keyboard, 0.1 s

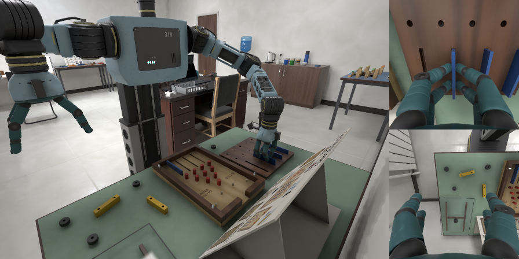R -316 177 383, 0 100 0, 74 0 67, 112, tips 19 -66 131, 19 66 131, -19 66 131, -19 -66 131. L 285 440 692, 0 100 0, 74 0 67, 1, tips 19 8 131, 19 -10 132, -19 -10 131, -19 9 131. Base. Camera 1256, -1 41 91, 100 2 0

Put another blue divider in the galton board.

L> a2 r11 e5 x1 thumb 0 -1 -1 index 0 2 -2 middle 0 2 -2 ring 0 -2 -2
